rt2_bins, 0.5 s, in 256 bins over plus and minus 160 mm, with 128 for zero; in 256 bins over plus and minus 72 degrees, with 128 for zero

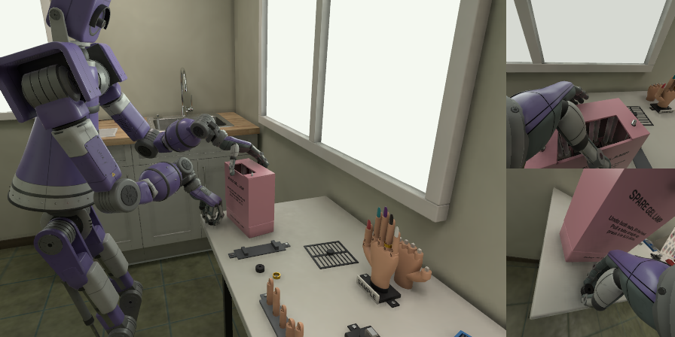R 382 51 16, 0 0 -100, 92 -40 0, 17, tips 16 29 124, 24 61 126, 6 61 125, -10 43 56. L 520 28 215, 26 -54 -80, -94 -32 -8, 96, tips 15 20 119, 21 -113 120, 4 -113 122, -13 -113 118. Base. Camera 348 -1075 607, 16 93 -33, 99 -16 0

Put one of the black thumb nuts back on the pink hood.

0 128 128 128 128 128 128 249 128 128 128 128 128 128 128 128 128 128 128 128 125 134 138 130 131 128 0 128 128 128 128 128 128 128 128 128 128 128 128 128 128 128
